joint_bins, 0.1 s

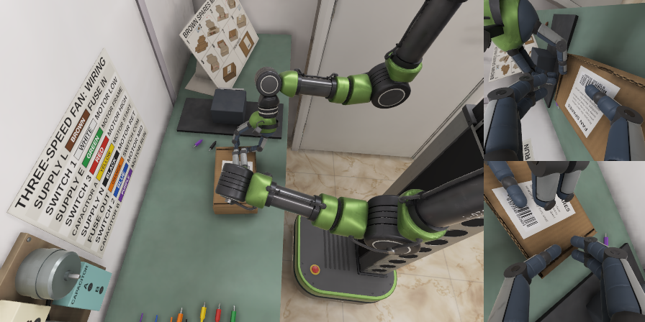R joints -5 -2 102 30 -101 16, 511 -90 941, 57 32 -76, 81 -36 46, 14, tips 0 -13 144, 12 17 146, -12 18 146. L joints -10 7 91 21 -98 -65, 498 -14 968, 8 -86 -50, -20 48 -85, 56, tips 0 40 146, 12 -33 146, -12 -33 147. Torso joints 756. Base. Camera 424 430 1706, 9 -52 -85, -99 -12 -4

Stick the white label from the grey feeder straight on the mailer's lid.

128 128 128 128 128 128 89 128 127 128 128 128 128 128 128 128 131 133 122 128 128 125 150 128 127 128 128 128 128 128 128 128 128 128 128 128
